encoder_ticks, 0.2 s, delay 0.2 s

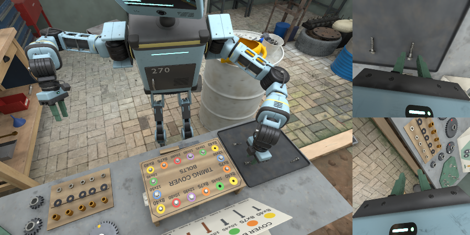R joints 100 110 -73 129 89 -71 120, 344 -498 267, 43 0 -90, 89 -16 42, 33. L joints 83 49 -74 83 -106 84 130, 534 348 55, -1 1 -100, 99 14 -1, 30. Torso joints 464. Base. Camera 886 -35 838, -64 5 -77, 10 99 -2
3187,3302,1221,3518,3066,1240,3415,33,2993,2606,1206,2990,837,3009,3530,30,464,0,0,2048

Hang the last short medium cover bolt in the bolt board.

3187,3302,1221,3518,3066,1240,3415,33,2964,2592,1200,2962,825,2972,3510,30,464,0,0,2048
